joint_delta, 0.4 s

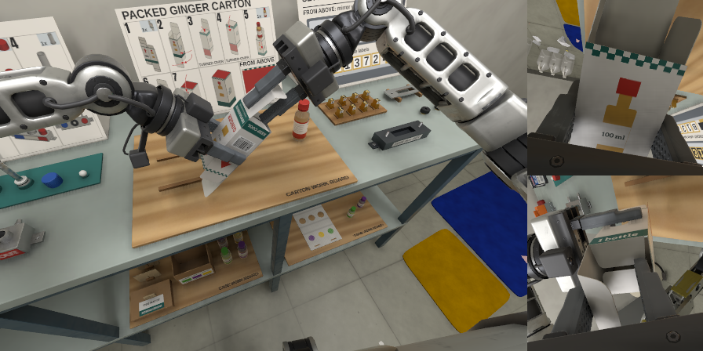R joints 61 39 -47 98 -69 79 42, 438 -56 226, -13 81 -58, 9 -57 -82, 36. L joints 86 41 -92 110 -83 43 163, 431 -5 155, 11 -70 -71, 99 16 0, 55. Torso joints 444. Base. Head -9 51. Camera 115 -12 451, 62 -10 -78, -16 -99 0

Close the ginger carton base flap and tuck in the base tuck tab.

R496530513487520524466499 L499501500500500499499490 B500500500 E500499
